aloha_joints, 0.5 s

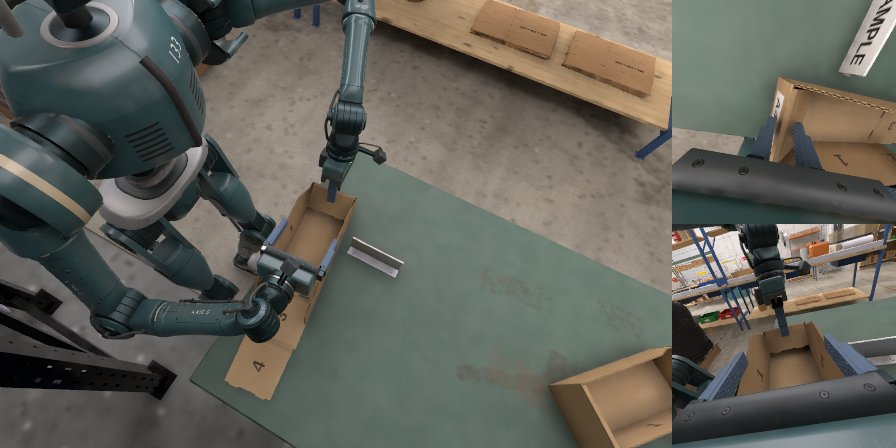R joints 9 16 -14 107 -91 78 -64, 386 -18 115, -1 97 -23, 100 1 0, 106. L joints 95 48 -117 119 -94 53 72, 380 137 55, 2 -26 -96, 5 -96 27, 25. Torso joints 466. Base. Camera 529 -293 795, -13 43 -89, 91 40 6
[1.657, 0.842, -2.046, 2.073, -1.644, 0.924, 1.260, 0.23, 0.165, 0.276, -0.250, 1.873, -1.583, 1.367, -1.118, 0.97, 0.466, 0.000, 0.000, 0.000]

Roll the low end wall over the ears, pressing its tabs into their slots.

[1.701, 0.652, -2.076, 2.025, -1.675, 1.147, 1.427, 0.12, 0.164, 0.277, -0.255, 1.872, -1.597, 1.366, -1.114, 0.96, 0.466, 0.000, 0.000, 0.000]
